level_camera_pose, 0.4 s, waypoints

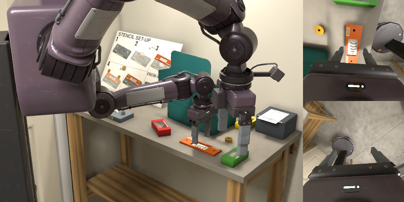R 174 432 840, 0 100 0, 19 0 -98, 110. L 174 709 1380, 0 100 0, -68 0 -73, 62. Base. Camera 753, 0 38 93, 100 1 0
R543608460500600500519500402110 L544677595500600500432500427062 B500500500

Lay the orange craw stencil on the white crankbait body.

L543683597500600500432500426062
